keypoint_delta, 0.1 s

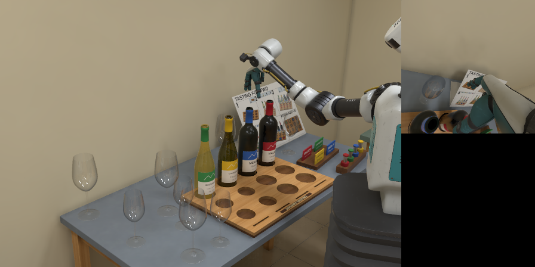R 219 630 1939, 0 100 0, -31 0 95, 96, tips 15 -9 124, 24 103 125, 7 103 126, -10 40 66, -22 39 60. Base. Camera 989, 0 39 92, 100 0 0

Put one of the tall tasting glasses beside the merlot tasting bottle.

R499501500500499500500499500t500500500i500501500m500500500r500500500l500500500 B524500500
